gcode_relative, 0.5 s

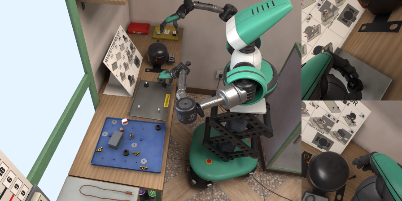R 523 -296 1042, -1 0 -100, 100 0 -1, 96, tips 15 -12 123, 21 106 124, 4 106 125, -13 107 122, -28 104 102. L 483 7 847, 10 2 -99, -92 39 -8, 24, tips 15 -24 125, 24 -63 126, 6 -64 125, -10 -41 59, -22 -40 53. Base. Camera 288 1082 1848, 18 -66 -73, -97 -26 0

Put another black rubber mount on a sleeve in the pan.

T2 G91 G1 X-0.2 Y-1.2 Z-18.2 A-0.3 B-0.3 C0.0 S8.6
